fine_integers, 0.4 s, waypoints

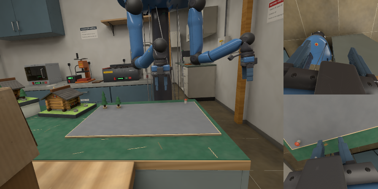R 375 -126 104, 1 -1 -100, -32 -95 0, 36. L 352 406 110, 7 5 -100, 88 -47 4, 94. Base. Camera 1175 -316 271, -97 9 -23, 11 99 -7
37507,-12608,10435,30966,-5018,120,3615,35179,40556,10986,-26835,-16150,-1337,9400,0,0,0

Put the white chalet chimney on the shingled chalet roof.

39491,348,6577,31059,-4766,71,3615,35166,40554,10960,-26843,-16154,-1334,9400,13,-12,-1
